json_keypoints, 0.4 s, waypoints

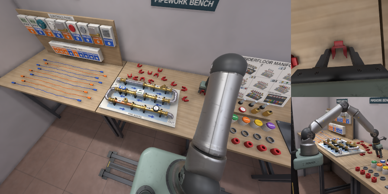R 665 -128 16, 26 -4 -97, -12 -99 0, 53. Base. Camera 3 170 708, 57 16 -81, 27 -96 0
{"arm": {"points": [634.1, -123.9, 132.0, 669.4, -92.0, 15.9, 660.7, -164.2, 16.2]}, "base": [0.0, 0.0, 0.000]}

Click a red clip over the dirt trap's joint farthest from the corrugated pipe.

{"arm": {"points": [634.1, -123.9, 131.9, 668.0, -104.1, 15.9, 662.2, -152.2, 16.1]}}
